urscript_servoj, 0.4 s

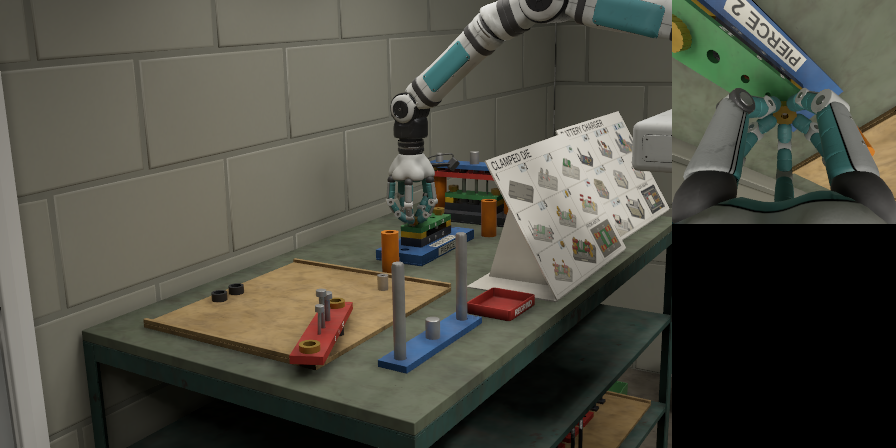R joints 5 67 62 -1 50 -81, 742 -57 94, 1 -1 -100, 22 97 -1, 20, tips 0 -20 146, 19 -7 146, 10 15 145, -9 14 144, -16 -6 144. Torso joints 863. Base. Camera -247 1588 544, 58 -78 -23, -81 -58 -4
servoj([0.0801, 1.1699, 1.0827, -0.0102, 0.8765, -1.4196])
rq_move(222)
set_thumb([0.000, -0.020, 0.146])
set_index([0.019, -0.007, 0.146])
set_middle([0.010, 0.015, 0.145])
set_ring([-0.009, 0.014, 0.144])
set_little([-0.016, -0.006, 0.144])
set_torso([0.863])
set_base([0.000, 0.000, 0.0000])

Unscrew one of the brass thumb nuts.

servoj([0.0801, 1.1615, 1.0971, 0.0006, 0.8722, -2.2550])
rq_move(246)
set_thumb([0.000, -0.007, 0.139])
set_index([0.002, -0.002, 0.136])
set_middle([0.006, -0.003, 0.135])
set_ring([0.000, 0.003, 0.136])
set_little([-0.002, 0.001, 0.135])
set_base([0.000, 0.000, -0.0004])
